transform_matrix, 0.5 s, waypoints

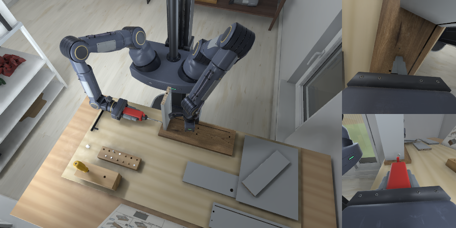R 400 -79 56, -1 98 -18, 100 1 2, 42. L 387 210 39, 0 0 -100, -96 -27 0, 0. Base. Camera 856 279 988, -48 -17 -86, -30 95 -2
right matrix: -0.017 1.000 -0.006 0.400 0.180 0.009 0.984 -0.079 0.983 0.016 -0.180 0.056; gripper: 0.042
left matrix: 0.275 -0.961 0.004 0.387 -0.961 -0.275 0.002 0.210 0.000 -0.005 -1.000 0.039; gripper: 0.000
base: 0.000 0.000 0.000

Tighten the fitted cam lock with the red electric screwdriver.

right matrix: -0.017 1.000 -0.007 0.401 0.179 0.010 0.984 -0.081 0.984 0.015 -0.179 0.057; gripper: 0.032
left matrix: 0.277 -0.961 0.001 0.386 -0.961 -0.277 0.002 0.210 -0.001 -0.001 -1.000 0.026
